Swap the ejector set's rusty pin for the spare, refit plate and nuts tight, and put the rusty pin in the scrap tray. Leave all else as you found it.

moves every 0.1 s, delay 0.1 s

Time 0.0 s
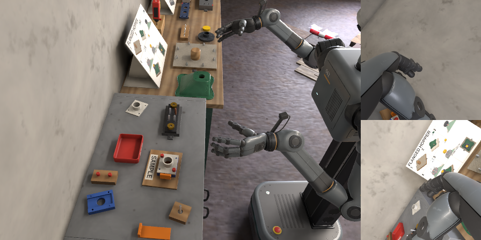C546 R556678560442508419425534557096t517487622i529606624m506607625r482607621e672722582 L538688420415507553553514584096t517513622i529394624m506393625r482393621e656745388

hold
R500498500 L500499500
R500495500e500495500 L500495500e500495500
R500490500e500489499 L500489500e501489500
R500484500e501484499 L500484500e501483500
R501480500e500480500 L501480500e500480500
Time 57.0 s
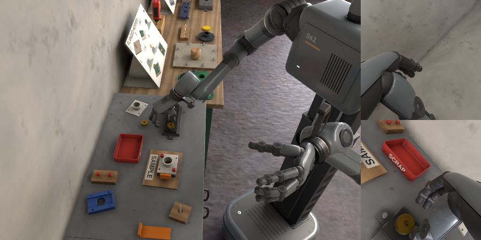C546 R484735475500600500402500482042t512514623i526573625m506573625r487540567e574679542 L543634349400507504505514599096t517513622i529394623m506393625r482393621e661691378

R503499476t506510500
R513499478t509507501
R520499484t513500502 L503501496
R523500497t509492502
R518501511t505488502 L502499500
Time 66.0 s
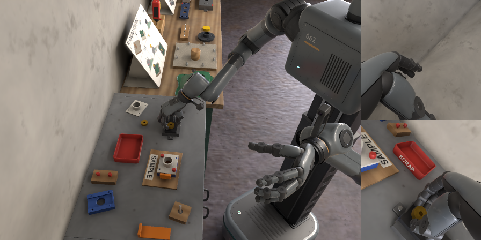C546 R493734472500600500402500479022t517527623i525565624m506566624r487540564e578679544 L543634348400507504505514599096t517513622i529394623m506393625r482393621e661691379

R501500501500474500500t501514496
R500500501500466500500t501516496i499491498m500491497r500500497
R501500501499464500500t501518495i499490497m500490496
R500500501499466499500r500501497
R500500501500474499500
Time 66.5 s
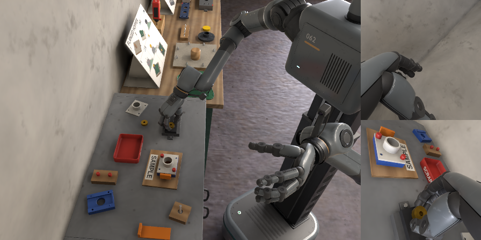C546 R494735472500600500427500431021t517527623i525565624m506566625r487540559e569664554 L543634349400507504505514599096t517513622i529394623m506393625r482393621e661691379

R500499501500483500500t502518495r500501498
R500497501
R500494501500498500500
R500492501r500501499
R500490501
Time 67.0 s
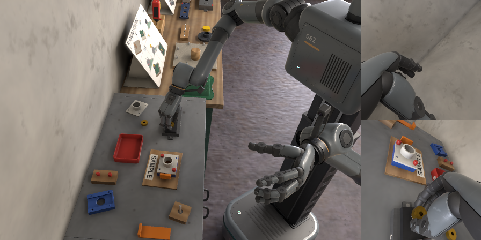C546 R494733472500600500444500417021t517527623i525564624m506566624r487542557e559651557 L543634348400507504505514599096t517513622i529394623m506393625r482393621e661691379

R499489500
R500488499
R500490499
R500492500
hold
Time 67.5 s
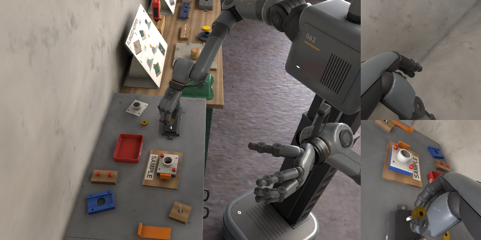C546 R494728473500600500443500418021t517527623i525564624m506566624r486542556e559647558 L543634348400507504505514599096t517513622i529394623m506393625r482393621e661691379

hold
hold
R500497500500506500500
R498494500500513500500
R488492503500519500500
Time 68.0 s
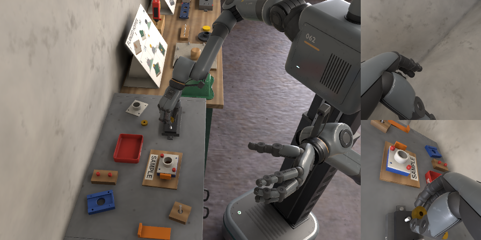C546 R493726473500600500438500421021t517527623i525564624m506566624r486542556e559648558 L543634348400507504505514599096t517513622i529394623m506393625r482393621e661691379

R474492507500521500500
R460495510500517501500
R451499511500512501500
R448501512500509501500
R447500513500509501500
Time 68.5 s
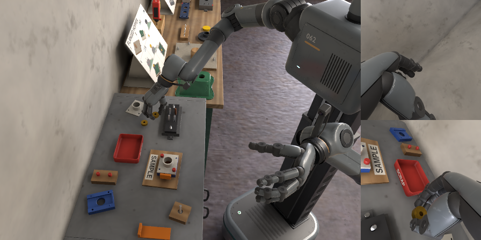C546 R474724477500600500418500443021t517527623i525564624m506566624r486542556e559656554 L543634348400507504505514599096t517513622i529394623m506393625r482393621e661691379

R448500513500509501500
R451502512500508501500
R461515509500506501500
R472529506500504501500
R486537503500502501500
